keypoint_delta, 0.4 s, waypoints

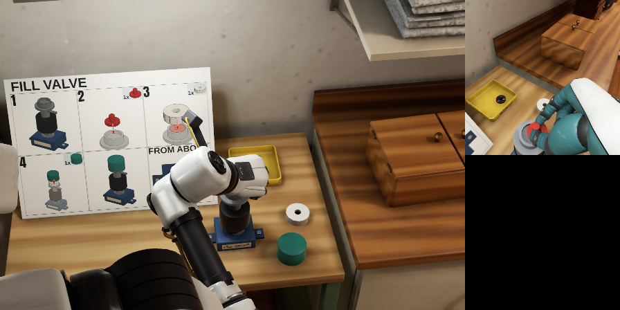R 10 998 922, -18 87 45, 94 1 35, 0, tips 15 36 125, 16 58 126, 7 44 66, -10 42 59, -21 41 53. Base. Camera 1187, 0 71 70, 100 0 0

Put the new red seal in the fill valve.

R497509508507500502498500499t501505498i501495499m500500501r500500500l500500501 B500500500
